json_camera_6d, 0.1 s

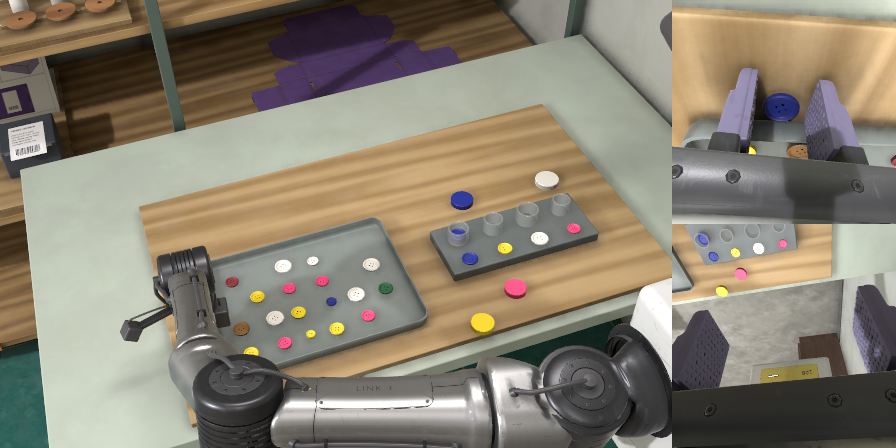R 377 -367 1271, 5 70 71, 95 -26 19, 94. L -208 195 1376, 5 70 71, -20 -69 70, 38. Base. Camera 1949, -5 -70 -71
{"right": {"position": [0.377, -0.367, 1.271], "rotation": [-0.322, -0.661, 0.678, 0.945, -0.264, 0.191], "gripper": 0.094}, "left": {"position": [-0.208, 0.195, 1.376], "rotation": [-0.979, 0.174, -0.106, -0.198, -0.689, 0.697], "gripper": 0.038}, "base": [0.000, 0.000, 0.000]}

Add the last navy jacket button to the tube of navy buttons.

{"right": {"position": [0.377, -0.367, 1.271], "rotation": [-0.322, -0.661, 0.678, 0.945, -0.264, 0.191], "gripper": 0.094}, "left": {"position": [-0.208, 0.195, 1.376], "rotation": [-0.979, 0.174, -0.106, -0.198, -0.689, 0.697], "gripper": 0.000}, "base": [0.000, 0.000, 0.000]}
